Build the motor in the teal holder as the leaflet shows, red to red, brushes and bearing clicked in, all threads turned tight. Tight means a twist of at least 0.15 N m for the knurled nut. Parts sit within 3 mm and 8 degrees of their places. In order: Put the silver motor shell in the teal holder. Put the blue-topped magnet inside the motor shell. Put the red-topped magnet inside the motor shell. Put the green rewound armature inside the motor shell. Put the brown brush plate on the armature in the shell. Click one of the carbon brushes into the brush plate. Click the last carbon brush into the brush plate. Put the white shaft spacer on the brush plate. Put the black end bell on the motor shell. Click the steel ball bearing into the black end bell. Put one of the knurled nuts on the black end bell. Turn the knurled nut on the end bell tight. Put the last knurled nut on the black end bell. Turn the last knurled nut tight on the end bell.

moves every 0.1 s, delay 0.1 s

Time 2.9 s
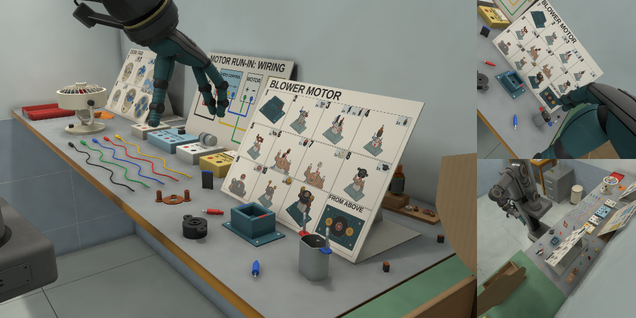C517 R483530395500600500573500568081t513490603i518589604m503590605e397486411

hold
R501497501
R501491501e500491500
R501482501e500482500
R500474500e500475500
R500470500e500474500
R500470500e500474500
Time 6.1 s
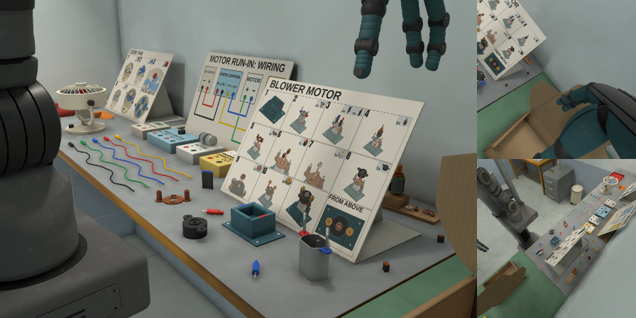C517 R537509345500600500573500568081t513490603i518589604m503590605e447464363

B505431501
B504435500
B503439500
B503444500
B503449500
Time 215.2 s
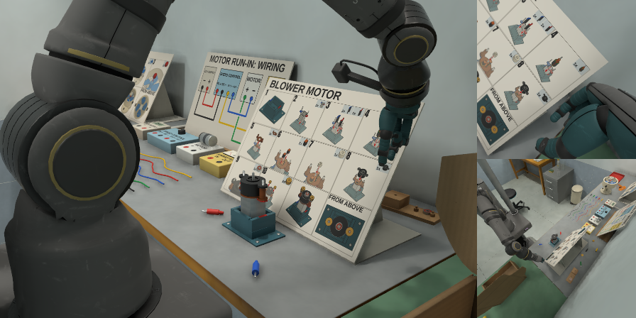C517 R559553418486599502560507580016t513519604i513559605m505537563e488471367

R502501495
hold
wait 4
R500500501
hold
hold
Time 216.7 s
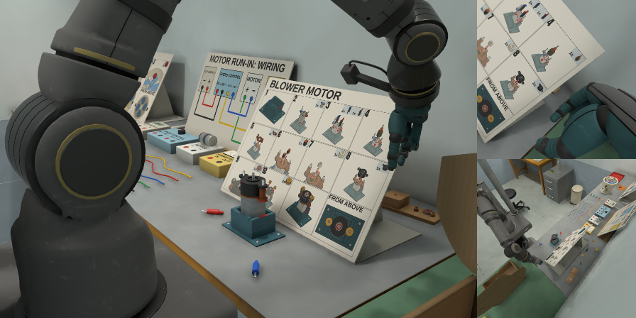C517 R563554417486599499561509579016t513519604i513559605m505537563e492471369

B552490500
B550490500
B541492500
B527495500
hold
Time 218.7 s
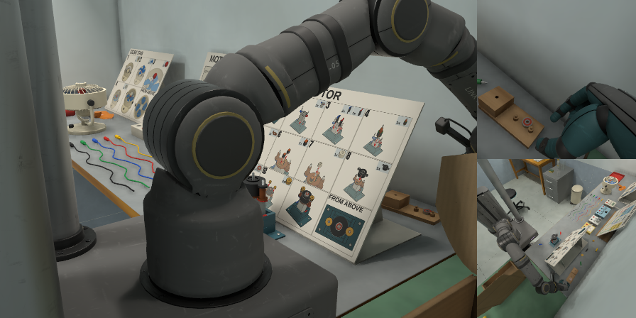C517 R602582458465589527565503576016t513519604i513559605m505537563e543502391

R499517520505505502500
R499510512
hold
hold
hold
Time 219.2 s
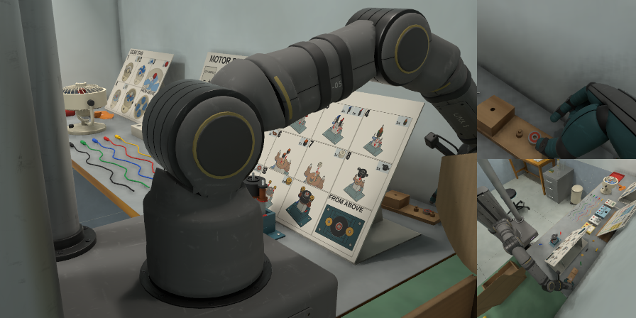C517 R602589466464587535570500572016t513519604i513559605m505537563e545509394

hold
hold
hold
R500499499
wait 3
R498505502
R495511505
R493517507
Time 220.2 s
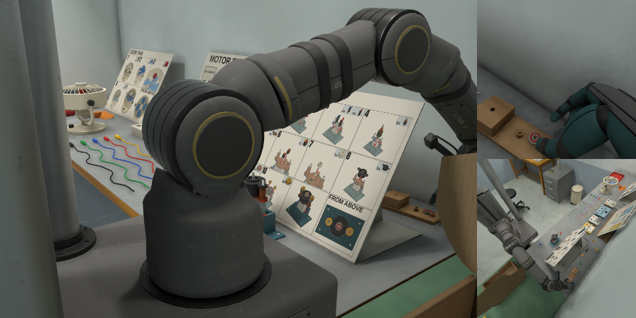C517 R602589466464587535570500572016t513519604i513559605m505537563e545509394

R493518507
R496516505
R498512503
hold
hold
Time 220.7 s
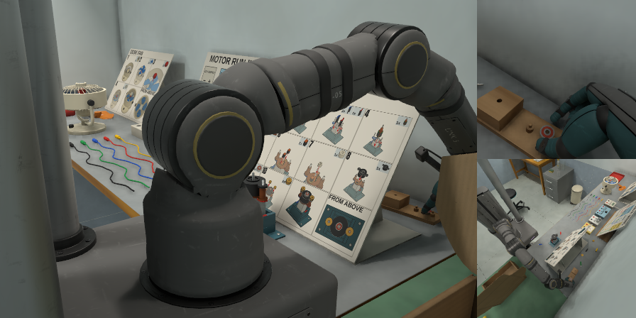C517 R599596469464587535570500572016t513519604i513559605m505537563e546513395

hold
R500500499
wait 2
R500501499
hold
R500502500
R501502500
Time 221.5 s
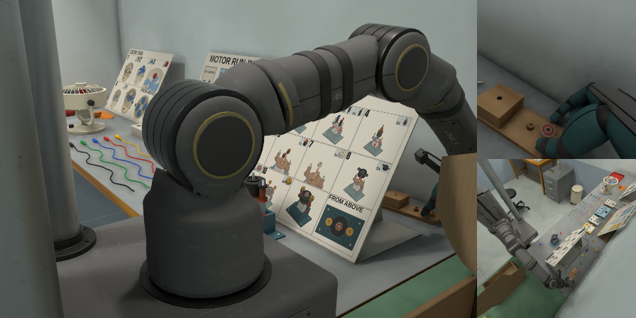C517 R599597469464587535570500572016t513519604i513559605m505537563e546514395

R500503500
R500503500
R500499500t499500500
Rt498500500
hold
hold
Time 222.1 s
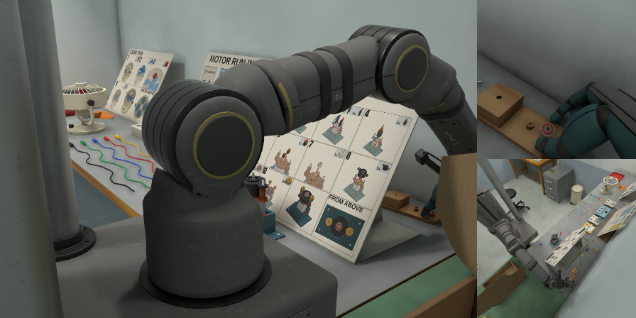C517 R599597469464587535570500572016t513519604i513559605m505537563e546514395

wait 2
Rt500505500i500495500
hold
Rt500505500i500495500
Rt500504500i500495500
Rt500504500i500495500
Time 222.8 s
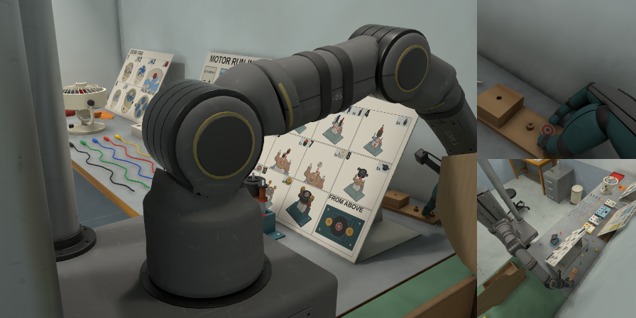C517 R600597469464587535570500572009t513524605i513554606m505537563e546514395

Rt500502500i500499500
Rt500504499i501495498m500500499
Rt500508498i501491497m500500497
Rt500509497i501490497
Rt500507498i501493498m500500497
Rm500500497
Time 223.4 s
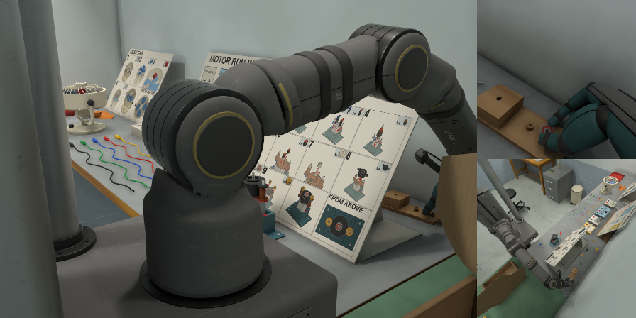C517 R600597469464587535570500572003t513527604i513549605m505537560e546514395

Rt500504499i501495499
Rt500505498i501494498m500500497
Rt500506498
R500498500t500507498i501493497m500500498
R500490499m500500498
R502483498
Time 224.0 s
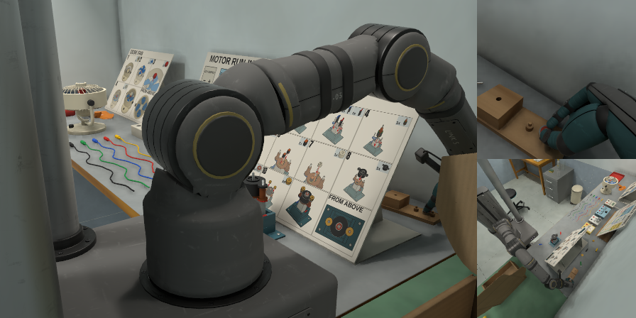C517 R600596469464587535570500572000t514529603i514547604m505537556e546514395

R504479495t499504499i500496499m500500498
R505482494t499501500i500499500
R504489496m500500501
R502495498
Rm500500502
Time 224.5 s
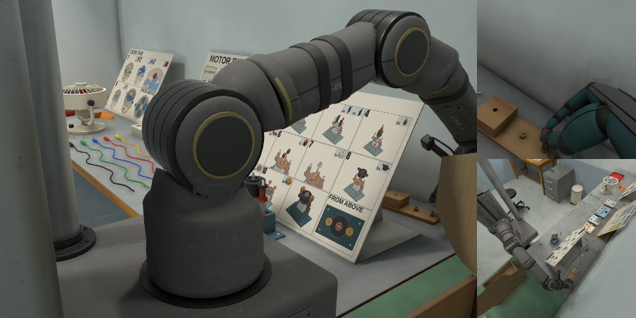C517 R601590467464587535570500572000t513529604i514547605m505537554e545509394

hold
hold
R502499493498498498500
R503500486496496496500
R504500479494495494500
R503501476493494493500
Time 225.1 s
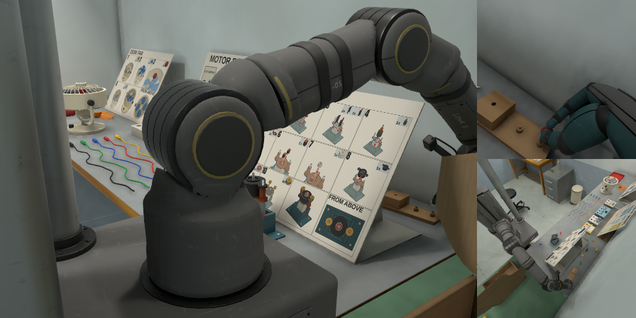C517 R602590464466589532568500574000t513529604i514547605m505537556e545509394

R502502475493493492500
R500503475493492492500
R497505475494490492500
R493506476494489493500
R490508478495488493500
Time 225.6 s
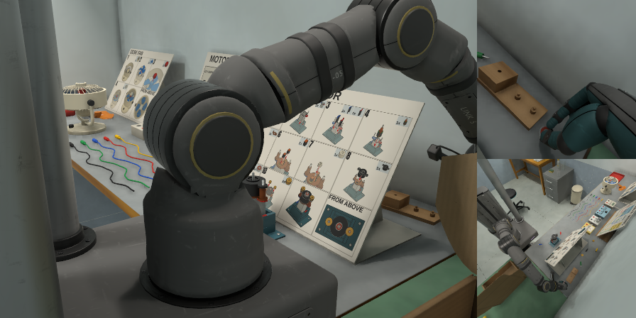C517 R602591453474595519559500581000t513529604i514547605m505537556e545504391

R489509479496487494500
R489509482497489495500
R491507486497491496500
R494504492
hold
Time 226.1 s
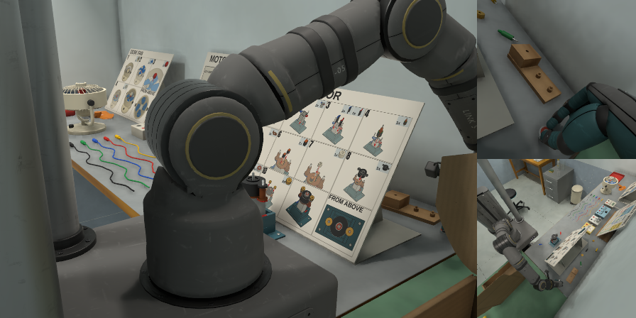C517 R598595445480597510545500589000t513529604i514547605m505537556e545501387

hold
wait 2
R500501500
R500503500
R500504500
R500504500
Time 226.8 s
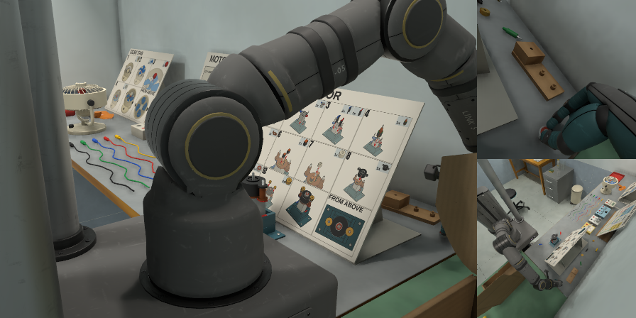C517 R597596445480598509544501590000t513529604i514547605m505537556e545501386

R500503500
R500503500
R500504499
R500504499
hold
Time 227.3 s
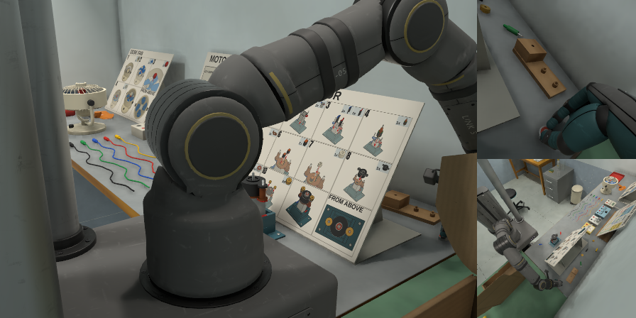C517 R597598445480598509544501590000t513529604i514547605m505537556e546502386

R500501500
R500500500t500502499i500498499
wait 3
Rm500500499
hold
Rt500501500i500499500m500500501
R500499500t500497500i500504500m500499503
Rt500493501i499509501m500500504
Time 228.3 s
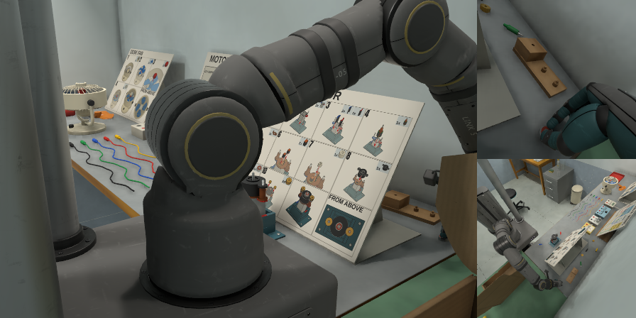C517 R597598445480598509544501590000t513529604i514547604m505537555e546502386

Rt500492501i499510501m500500504
Rm500501503
Rm500500502
Rm500500502
Ri500501500
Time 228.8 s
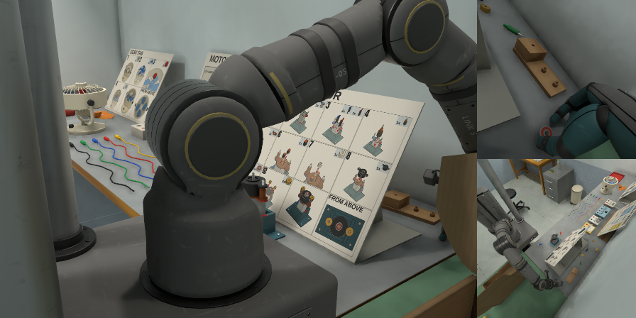C517 R597598445480598509544501590013t513521604i513557605m505537562e546502386

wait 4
R500497500
R500493500
R500490500500498498500
R500490499499495496500
R500491499497492492500
R500494499496490490500
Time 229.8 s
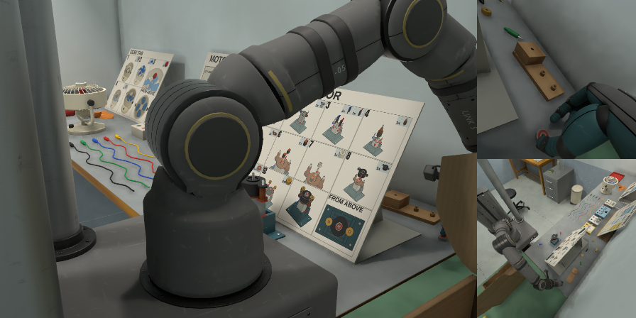C517 R597595445482598509542500591013t513521604i513558605m505537562e545500386

R499495499496488488500
R499496499496487487500
R499497499497489489500
R500497499498494493500
hold
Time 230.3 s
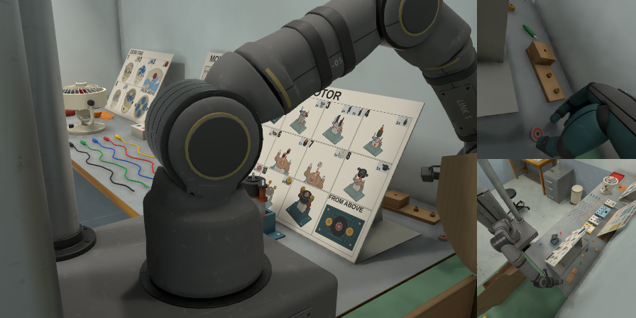C517 R598593444498600501526499597013t513521604i513558605m505537562e544497386

hold
hold
Rt500499500i500502500
Rt499492501i499509501
Rt499481501i499520501
Rt500474499i500525499
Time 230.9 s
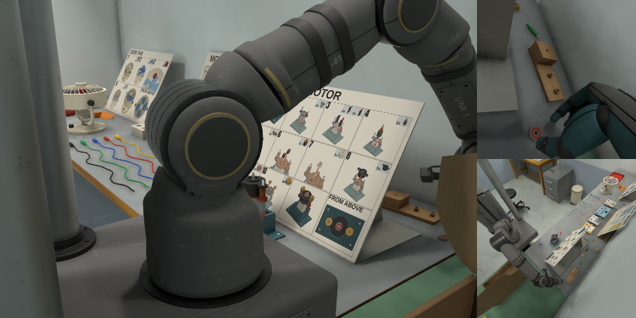C517 R598593444500600500524500597017t513519605i513561606m505537562e543496386

Rt501476498i501521497
hold
hold
hold
Rt500499500i500501500
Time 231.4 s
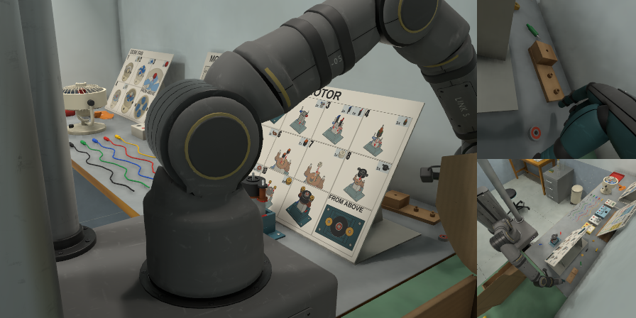C517 R598593444500600500524500597061t513489603i513589604m505537562e543496386

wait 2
Rt500505501i500490499
Rt500509500i500488497
Rt500512496i500489493
Rt500510494i500490488
Ri500489491
Rt500501493i500490495
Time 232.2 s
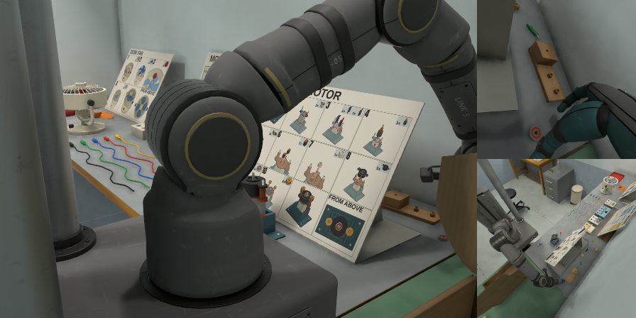C517 R598593444500600500524500597038t512504602i513573597m505537562e543496386

Ri501491498
Rt499501488
Rt500507492
Rt501510495
Rt501509497
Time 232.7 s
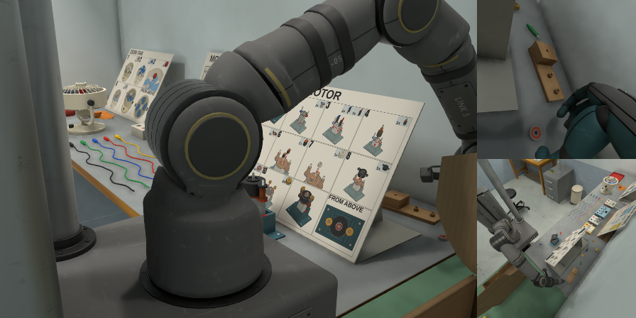C517 R598593444500600500524500597027t513509593i514560591m505537562e543496386

Rt500500499i500498500
Ri500500501
Rt500502500i500501500
Rt500503500i500501500
hold
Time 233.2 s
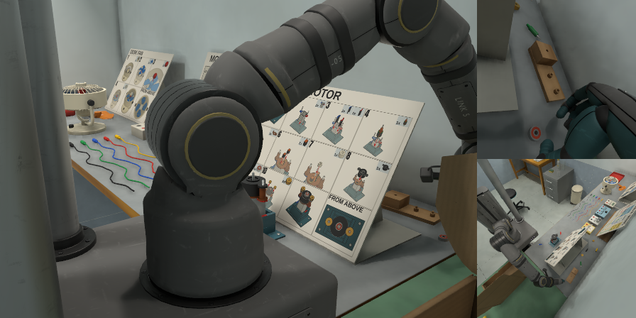C517 R598593444500600500524500597021t513514591i514560592m505537562e543496386

Ri500498500
Rt501501500i499500500
Ri500501500
Rt500501500i500501500
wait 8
R500503500
R500509500
R499515500
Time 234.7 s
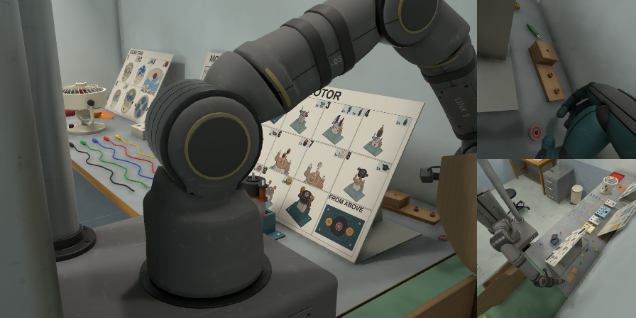C517 R598594444500600500524500597017t514519590i514560592m505537562e543496386

R499518500
R499517499
R500513499
R500508500
R501504500
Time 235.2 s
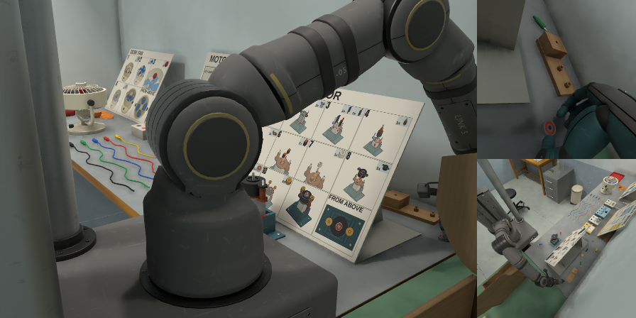C517 R597601444500600500524500597017t514519590i514560592m505537562e546500385

hold
hold
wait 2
R500501500
R500503500
R500504500
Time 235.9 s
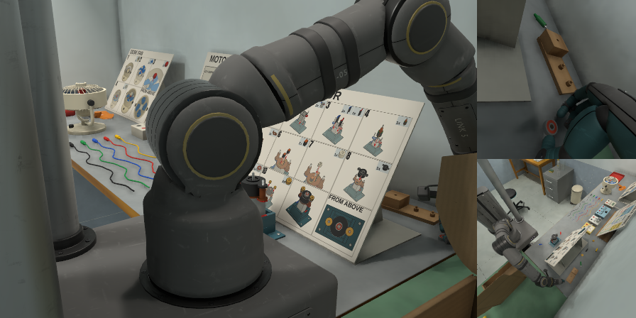C517 R597601444500600500524500597017t514519590i514560592m505537562e546501385

R500504499
R500504499
R500503499
R500503500
R500500500
hold
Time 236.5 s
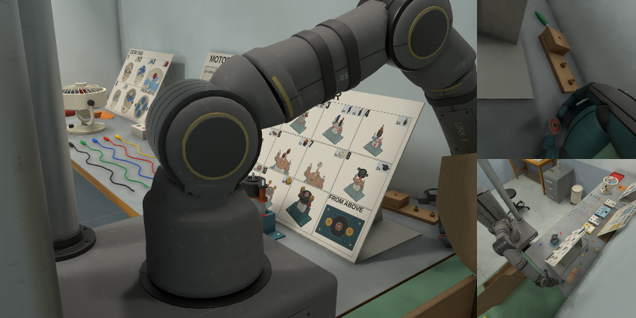C517 R598603444500600501525499597017t514518590i514560591m505537562e547503385

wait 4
Rt500502500i500498501
Rt501505500i501496501
Ri501495500
Ri500495500
Rt500502500i500495500
Ri500495500
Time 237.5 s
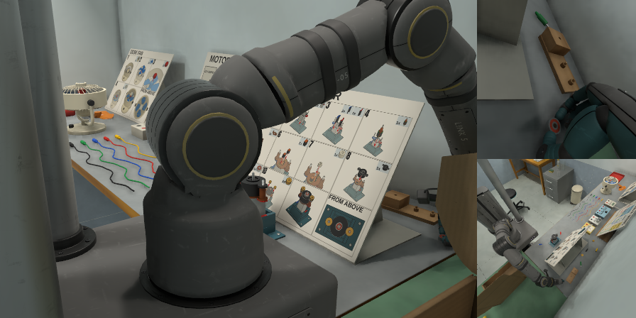C517 R597603444500600500524500597010t515523590i515555591m505537562e547503385

Rt500502500i501495500
R500501499t500499500i500499500
Rt500502499i500498499m500500499
Rt500503498m500500497
Rt501504499i501496499
R500500500m500500497
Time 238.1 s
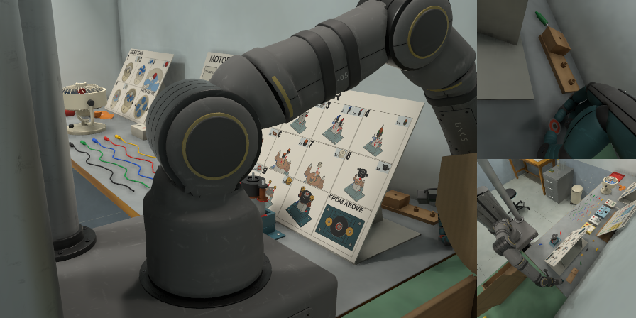C517 R597603444500600500524500597007t514524590i515552591m505537561e547503385

Rm500500497
Rt500503499
R500501500m500500497
hold
hold
R500497500
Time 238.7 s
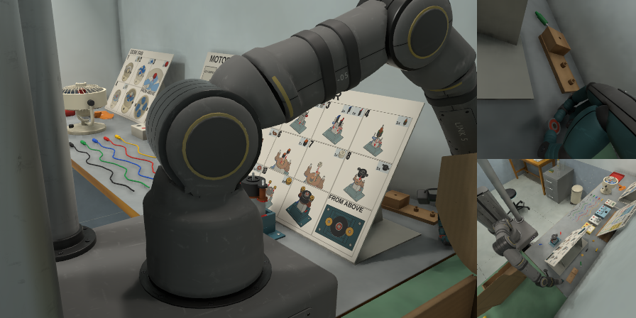C517 R597603444500600500524500597007t515525590i515551591m506537555e547503385

R500495500
R500492500
R500491499
R500490499
R500488500
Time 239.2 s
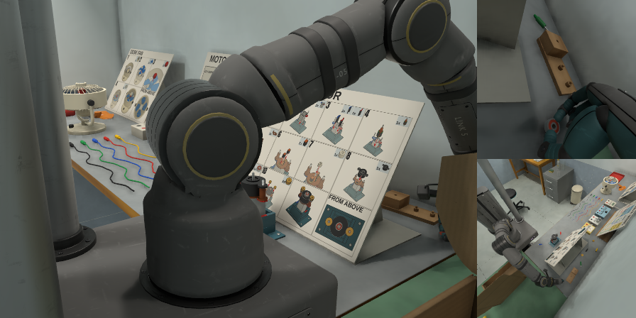C517 R597600444500600500524500597007t515525590i515551592m506537555e546501385

R500486500
R500486500
R500489500
hold
hold
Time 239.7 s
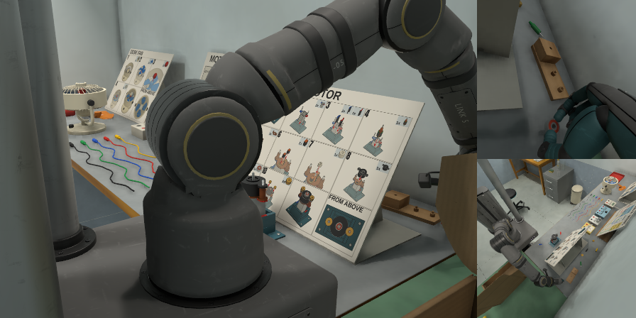C517 R597595444500600500525500597007t515525590i515551592m506537555e544498385

hold
R500490496499500502500
R498479492498501503500
R496465488496503505500
R495456485496504506500
R495451483495505507500
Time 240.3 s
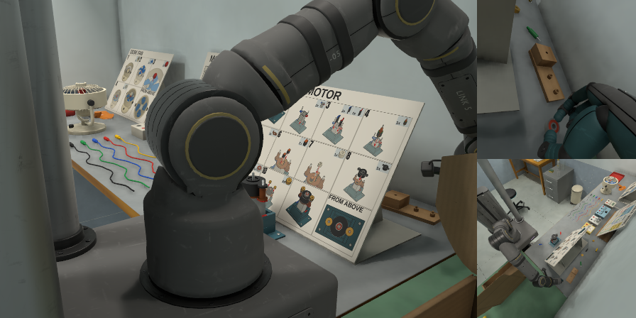C517 R597589442497600498526502597007t515525590i515551592m506537555e541493385

R494449482495506508500t500504499i500496498m500500499
R494449482496507505500
R493451482497508502500
R494456484498508499500
R495463486499508499500
